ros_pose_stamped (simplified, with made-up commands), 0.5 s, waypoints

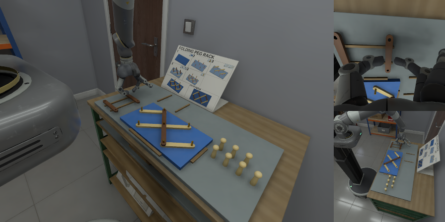R 615 317 61, 6 -1 -100, 99 -15 6, 24, tips 0 -25 158, 30 125 157, 0 22 160, -30 123 159. Base. Camera 67 -306 493, 69 46 -56, 59 -80 6
pose: {position: {x: 0.6148, y: 0.3172, z: 0.0611}, orientation: {x: 0.757, y: 0.652, z: 0.018, w: 0.022}}
gripper: {position: 0.0235}
thumb: {thumb_x: 0.0000, thumb_y: -0.0248, thumb_z: 0.1580}
index: {index_x: 0.0303, index_y: 0.1247, index_z: 0.1568}
middle: {middle_x: 0.0000, middle_y: 0.0220, middle_z: 0.1605}
ring: {ring_x: -0.0303, ring_y: 0.1227, ring_z: 0.1588}
base: {forward: 0.0000, left: 0.0000, turn_left: 0.000}

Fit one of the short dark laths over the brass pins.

pose: {position: {x: 0.6148, y: 0.3162, z: 0.0258}, orientation: {x: 0.757, y: 0.652, z: 0.015, w: 0.019}}
gripper: {position: 0.0237}
thumb: {thumb_x: 0.0000, thumb_y: -0.0249, thumb_z: 0.1581}
index: {index_x: 0.0303, index_y: 0.1247, index_z: 0.1567}
middle: {middle_x: 0.0000, middle_y: 0.0221, middle_z: 0.1604}
ring: {ring_x: -0.0303, ring_y: 0.1248, ring_z: 0.1572}
base: {forward: 0.0000, left: 0.0000, turn_left: -0.001}
